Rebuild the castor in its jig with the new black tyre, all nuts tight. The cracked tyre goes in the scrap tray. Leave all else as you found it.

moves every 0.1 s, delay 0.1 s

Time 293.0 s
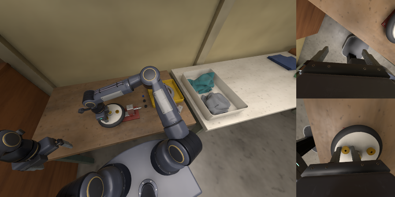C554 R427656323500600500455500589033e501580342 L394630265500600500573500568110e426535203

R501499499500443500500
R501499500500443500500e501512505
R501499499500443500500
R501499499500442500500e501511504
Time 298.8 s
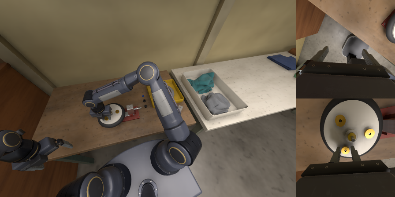C554 R427656323500600500593500535033e500571336 L394630265500600500573500568110e426535203

R502499499500443500500e503514509
R501499500500443500500
R501499500500443500500
R501499500500443500500e502513508
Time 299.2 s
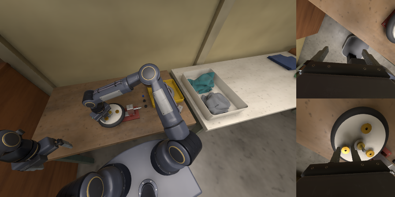C554 R428656323500600500546500589033e501575339 L394630264500600500573500568110e426535203

R501499499500443500500
R502500499500443500500
R501500499500443500500e502512506
R501500500500443500500
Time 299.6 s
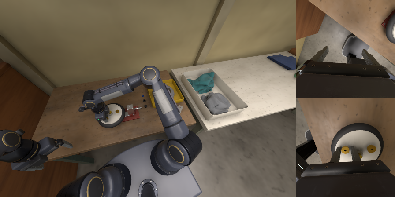C554 R428656323500600500465500594033e502579341 L394630265500600500573500568110e426535203

R501499500500442500500e501513506
R501499500500443500500
R501500499500443500500e502511505
R501499500500442500500
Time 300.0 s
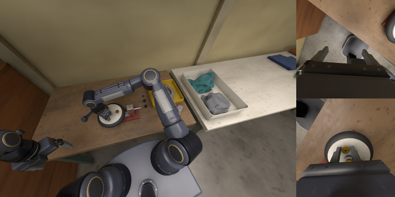C554 R428656323501600500404500526033e502586344 L394630265500600500573500568110e426535203

R501499499500443500500e501511504
R501500499500444500500
R501500500500444501500
R502499500500442500500e501509503
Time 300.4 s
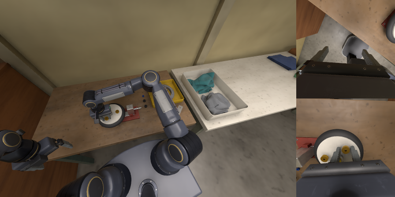C554 R428656323500600500415500447033e502590345 L394630264500600500573500568110e426535203

R501499499500442500500
R501499499500443500500e499510502
R501499500500446500500
R501500500500465500500
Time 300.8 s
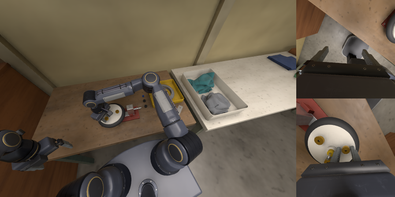C554 R428656323500600500483500402033e502593346 L394630264500600500573500568110e426535203

hold
R501499499500498500500
hold
hold
R501499500500501501467
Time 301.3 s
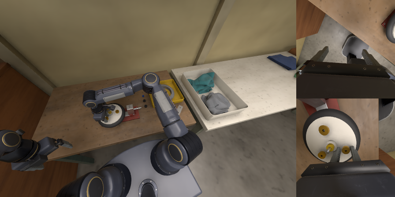C554 R428656323500600500504500400033e502593346 L394630265500600500573500568110e426535203

R501499500500503501500
R501499499500509500500
R501500499500516500500e500500500
R501500500500532500500
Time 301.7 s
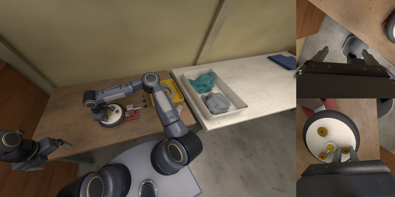C554 R428656323500600500494500400025e502593346 L394630265500600500573500568110e426535203

R501500500500548500500e500495499
R501500500500557500500
R501500500500557500500e500493498
R501500500500558500500
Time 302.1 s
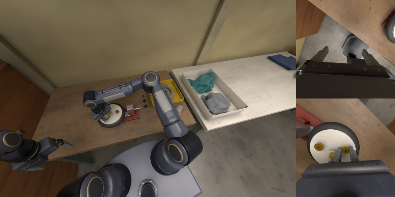C554 R428656323500600500432500426024e502591346 L394631265500600500573500568110e426535203

R501500500500557500500e501493498
R501500500500558500500
R501500500501558500500e500491497
R502500501501558500500
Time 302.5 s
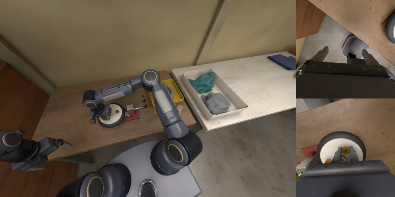C554 R427656323500600500400500501024e502587345 L394630265500600500573500568110e426535203

R502500501500557500500e500491497
R502500501500557500500
R502500500501557500500e499490495
R502500500501558500500
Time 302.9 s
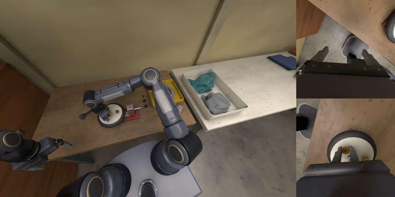C554 R427656323500600499433500574024e502583343 L394630265500600500573500568110e426535203

R502500500501558500500e499489495
R502500501500557500500
R502500500500557500500
R502500500500558500500e498488492
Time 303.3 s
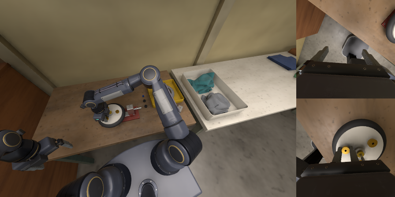C554 R427656323500600499511501599024e502579341 L394630265500600500573500568110e426535203

R502500500501558499500
R502500500500558499500e497489492
R502499500500558500500
R502500500500558500500e497488492
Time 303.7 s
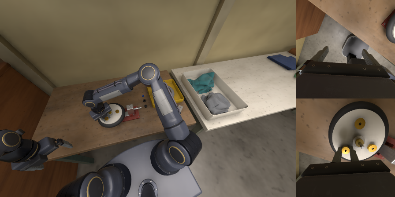C554 R428656323500600500587501549024e501571337 L394630265500600500573500568110e426535203

R502500500500557500500
R502500500500558500500e496488489
R501500500500554499500
R501500500501535499500
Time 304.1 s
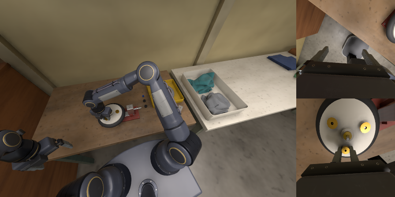C554 R428656323500600500595500470024e499566332 L394630265500600500573500568110e426535203

R501499500501513500500
hold
R502499500
hold
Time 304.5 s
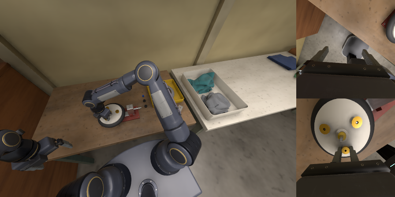C554 R428656323500600500591500459024e499565331 L394630265500600500573500568110e426535203

hold
R501499500500499500510
R501499500500497500509
R501500499500492500500e500505504
R501500499501484500500
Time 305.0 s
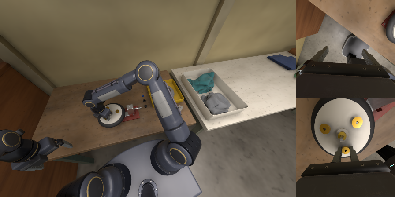C554 R428656323500600500593500462028e499566332 L394630265500600500573500568110e426535203

R501499500501467500500
R501499500500452500500e502512510
R502499500500444499500
R502500499500442499500
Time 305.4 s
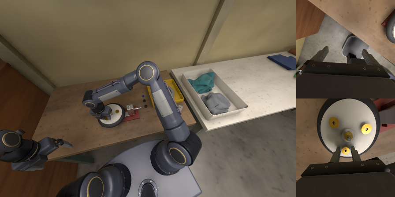C554 R428656323500600500599500515033e500570336 L394630265500600500573500568110e426535203

R501499499500443500500e503514510
R501499499500442500500
R501499500500443500500
R501500499500442500500e502514508
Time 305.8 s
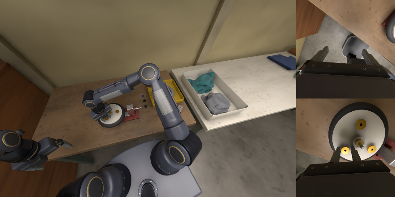C554 R428656323500600500556500583033e501575339 L394630264500600500573500568110e426535203

R501500500500442500500
R501499500500444500500
R501499499500443500500e501513507
R501499499500443500500
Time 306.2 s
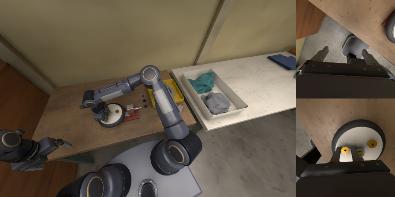C554 R428656323500600500485500599033e502579341 L394630264500600500573500568110e426535203

R501500500500442500500
R501499500500442500500e501512505
R501499499500442500500
R501500499500443500500
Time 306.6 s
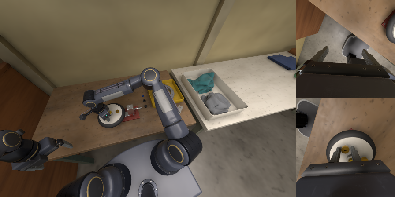C554 R428656323500600500412500547033e502585344 L394630264500600500573500568110e426535203

R501499499500442500500e501511504
R501499500500442501500
R502500500500443500500
R502500499500442500500e500509503
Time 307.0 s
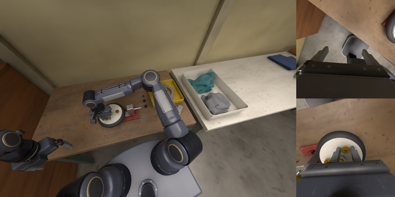C554 R428656323500600500403500475033e502588345 L394630264500600500573500568110e426535203

R501499499500443500500
R501499500500442500500e501510503
R501499500500444500500
R501499499500446500500e500509502
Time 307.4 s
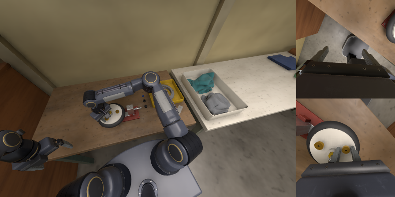C554 R428656323500600500453500411033e502592346 L394630264500600500573500568110e426535203

R501499499500466501500
R501500499500486500500
R501499500500498500500
hold
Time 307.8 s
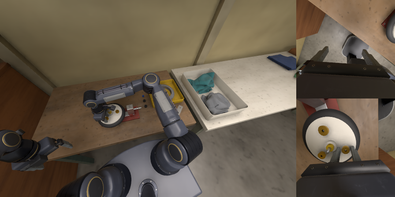C554 R428656323500600500504500400033e502594347 L394630264500600500573500568110e426535203

hold
R501500500500501500467
R501500500500503500500
R501499499500509500500
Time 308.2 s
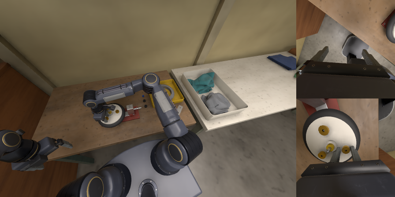C554 R428656323500600500502500400033e502594347 L394630264500600500573500568110e426535203

R501499499500516500500
R501499500500532500500e499497499
R501500500500548500500
R501500500501557500500e502494499
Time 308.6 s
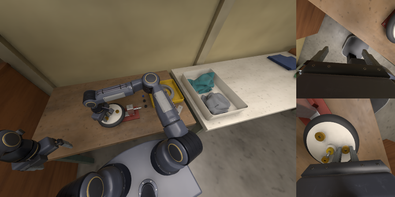C554 R428656323500600500468500405025e502593346 L394630265500600500573500568110e426535203

R501500500501557500500
R501500500500557500500
R502500500500558500500e501492498
R502500500501558500500
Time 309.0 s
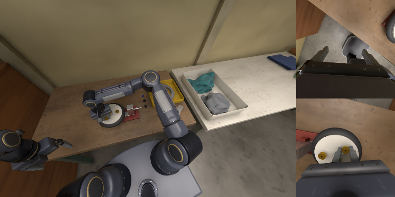C554 R428656323500600500405500469025e502589345 L394630265500600500573500568110e426535203

R501501500501559500500e499492497
R501501500500557500500
R501501500500556500500e500491497
R502501500500558500500
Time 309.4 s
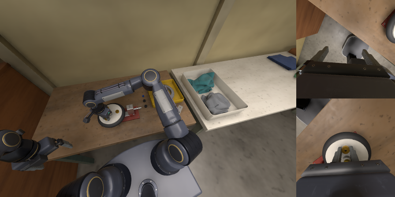C554 R427656323500600500409500541025e502586344 L394630265500600500573500568110e426535203

R502501500500558500500e499491496
R502501500500557500500
R502501500500558500500e498491495
R502501500500558499500
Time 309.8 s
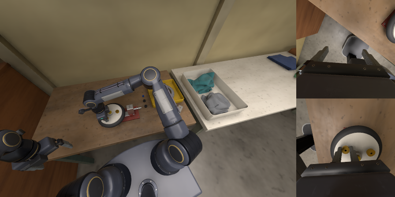C554 R428656323499600500469500595025e502581342 L394630265500600500573500568110e426535203

R501501500500558499500e497490494
R502501500500558500500
R502501500500558500500e498489493
R502501500500557500500
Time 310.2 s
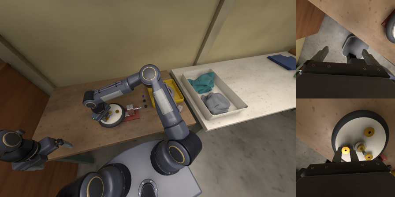C553 R428656323500600500559500581025e501575339 L394630265500600500573500568110e426535203

R501501500500559500500e497489492
R502501500500559500500
R502501500500558500500
R502500500500560500500e496488490
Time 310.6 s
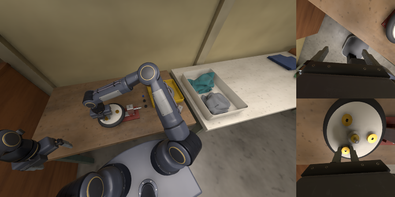C554 R428657323500600500599500512026e500569335 L394630265500600500573500568110e426535203

R502500500500556499500
R502500500500536500500
hold
hold
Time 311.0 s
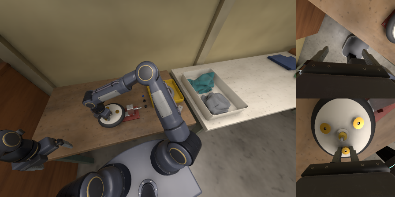C554 R428657323500600500592500460025e499567332 L394630265500600500573500568110e426535203

hold
hold
R501500499500501500510
R501500499500501500509
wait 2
R501499500
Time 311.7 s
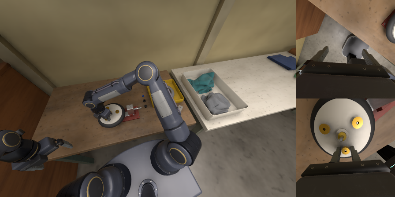C554 R428657323500600500591500459035e499566332 L394630265500600500573500568110e426535203

hold
R501493500
R501483499
R504473502
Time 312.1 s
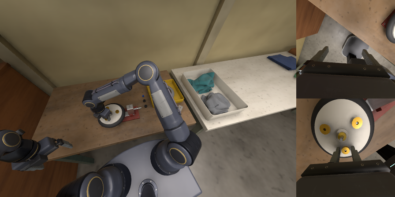C554 R428655323500600500591500459034e499566332 L394630265500600500573500568110e426535203

R508468507e515489500
R518471517
R530479529
R539488539
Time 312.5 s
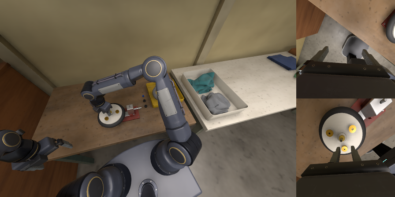C554 R435643330500600500591500459034e510560333 L394630265500600500573500568110e426535203

R543497545e539497512
R545504547e539501512
R545507546e536503511
R546509547e535504509
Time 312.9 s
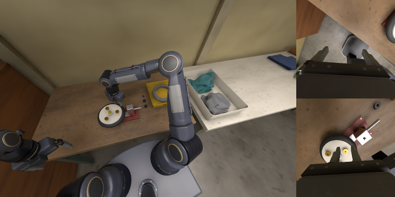C554 R453643350500600500591500459034e526559337 L394630265500600500573500568110e426535203

R545510546e532506508
R544511546500501500500e529508507
R544513545e526510507
R544517545e524514509
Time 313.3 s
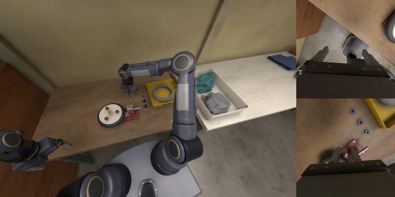C554 R469647367499600500591500459034e536561339 L394630264500600500573500568110e426535203

R540522542e519517510
R535529537e514519511
R527536527e508522512
R516533516e504520511
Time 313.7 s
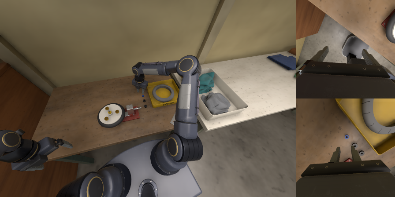C554 R485658384499600499591500459034e545568343 L394630264500600500573500568110e426535203

R507523506e500513507
R502513501e499507504
Re498503502
R500500499
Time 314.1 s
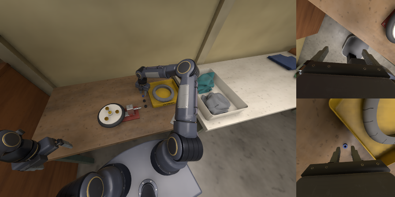C554 R488668387500600500591500458034e546574347 L394630264500600500573500568110e426535203

hold
R500499499
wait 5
R500500499
R499500499
hold
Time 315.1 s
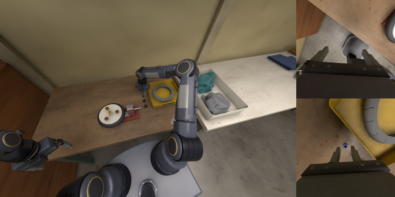C554 R487668387500600500591500458034e545574347 L394630264500600500573500568110e426535203

hold
R501499499
R501500499
R500504499
R500509500
R500512500
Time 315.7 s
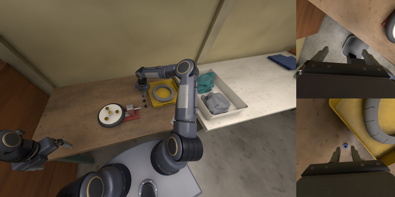C554 R487668387500600500591500458034e545574347 L394630264500600500573500568110e426535203

R500513499500501499500
R500510499
R500506500501500500500
R501503500
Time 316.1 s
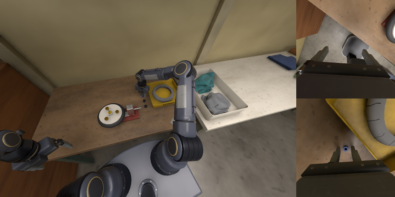C554 R487674387501600500591499458034e543577348 L394630264500600500573500568110e426535203

hold
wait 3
R501499499500500500466
hold
hold
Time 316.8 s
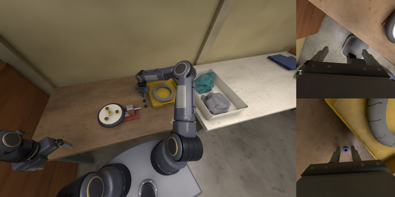C554 R487675387500600500591500458034e544577348 L394630264500600500573500568110e426535203

hold
hold
hold
R500497499
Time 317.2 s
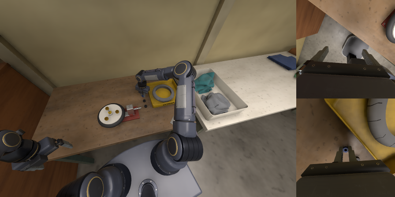C554 R487674387500600500591500458016e544577348 L394630264500600500573500568110e426535203

R500492499
R496482495500499500500e502494497
R489470489500496500500
R479464479500492500500
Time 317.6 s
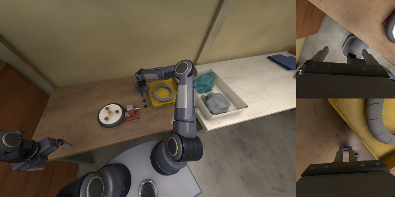C554 R485668385500600500592500460016e544574347 L394630264500600500573500568110e426535203

R466463467500488500500
R457466459500486500500
R456469458500485500500e478488493
R456471457499484500500e476492494
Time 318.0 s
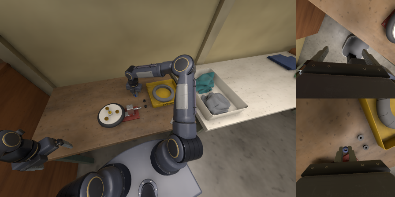C554 R471655372500600501597500476016e539567343 L394630264500600500573500568110e426535203

R456473457499484500500e473492494
R454472456500484500500e469492492
R455471456500484500500e467494491
R455472456500484500500e466496490
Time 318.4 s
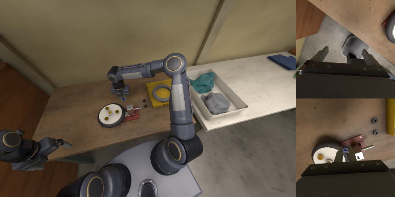C554 R449641352501600500600499502016e524563339 L394630264500600500573500568110e426535203

R456473458500485500500e464498489
R462481463500487500500
R472492472499490501500
R482502482499493501500
